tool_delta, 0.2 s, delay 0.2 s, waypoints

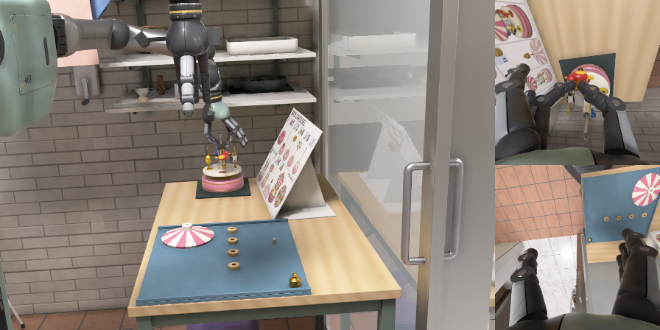R -111 148 991, 0 100 0, -2 0 100, 126, tips 0 -75 145, 23 74 147, 0 74 147, -23 74 147. L -104 407 1721, 13 99 -2, -98 13 17, 1, tips 0 9 144, 23 -78 145, 0 -9 146, -23 -78 145. Base. Camera 591, -1 27 96, 100 4 0

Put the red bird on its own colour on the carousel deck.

R500499500500500500500 L460512502499496471499t500493497i500500500m500509496r500500500 B500500500
